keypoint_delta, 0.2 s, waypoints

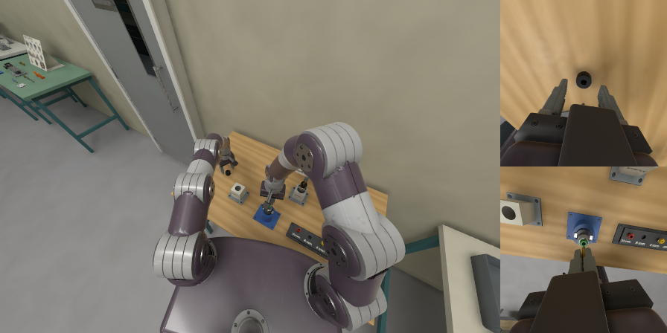R 90 684 328, 0 100 0, 98 0 -19, 7. L -139 825 609, 0 100 -1, 83 1 55, 60. Base. Camera 878, 0 80 61, 100 0 0

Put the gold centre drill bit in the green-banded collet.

R501502500505500499492501502 L500500500 B500500500
